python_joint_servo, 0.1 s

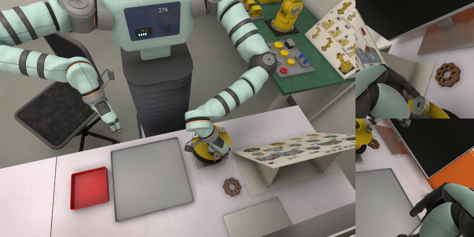R joints 76 86 -80 144 66 -67 89, 380 -200 245, 0 0 -100, 94 35 0, 20, tips 13 17 104, 13 62 106, 6 37 62. L joints 71 33 -75 88 88 -128 170, 526 134 137, 0 0 -100, -56 -83 0, 17, tips 13 -19 105, 13 -60 105, 5 -36 62. Torso joints 282. Base. Camera 732 -69 832, -49 12 -86, 23 97 1
right.servo_j([1.322, 1.498, -1.398, 2.514, 1.145, -1.167, 1.555])
right.gripper.move(0.020)
right.move_thumb(0.013, 0.017, 0.104)
right.move_index(0.013, 0.062, 0.106)
right.move_middle(0.006, 0.037, 0.062)
left.servo_j([1.247, 0.582, -1.314, 1.544, 1.544, -2.225, 2.969])
left.gripper.move(0.017)
left.move_thumb(0.013, -0.019, 0.105)
left.move_index(0.013, -0.060, 0.105)
left.move_middle(0.005, -0.036, 0.062)
torso.move(0.282)
base.move(0.000, 0.000, 0.000)

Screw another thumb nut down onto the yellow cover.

right.servo_j([1.321, 1.499, -1.398, 2.514, 1.144, -1.166, 1.555])
left.servo_j([1.250, 0.578, -1.317, 1.538, 1.554, -2.235, 2.974])
left.move_index(0.013, -0.059, 0.105)
